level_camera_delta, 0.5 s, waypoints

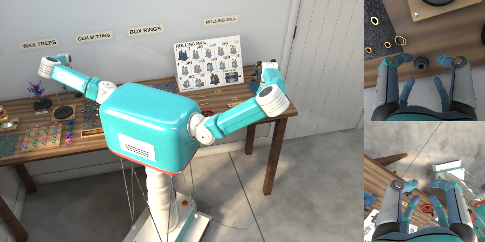R 346 1031 1226, -1 100 1, -100 -1 -9, 35, tips 0 -25 123, 24 0 123, 0 24 123, -24 0 123. L -736 1185 1656, 0 100 0, -75 0 -66, 63, tips 0 38 123, 39 0 123, 0 -39 123, -39 0 123. Base. Camera 1252, -3 67 74, 100 5 0

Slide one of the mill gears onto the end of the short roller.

R500500502500499500499i499500500m500500500r501500500 L510542518500500500481t500490500i490500500m500510500r510500500 B500500499
